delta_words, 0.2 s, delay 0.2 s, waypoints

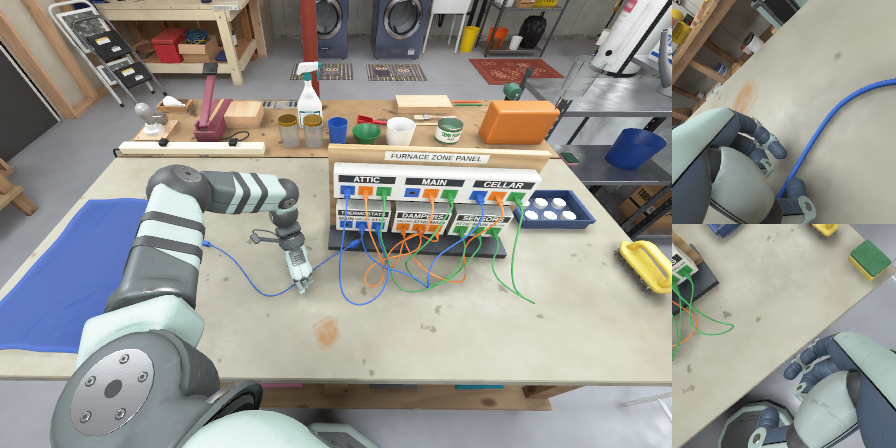R 496 330 101, -78 57 24, 62 72 30, 20, tips 14 17 90, 14 62 92, 5 37 62, -8 34 56. L -103 677 377, -1 100 0, -41 0 91, 13, tips 14 -22 91, 14 -57 92, 6 -37 62, -8 -34 55. Base. Head 31 49. Camera 677, 0 75 66, 100 0 0

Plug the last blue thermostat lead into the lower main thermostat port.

R right 0 tipaway 0 close 1t500500500i500500500m500500499r500500499 L down 2 tipaway 0 open 1t500500501i500500500m500500500r500501499 B500500499 E499500
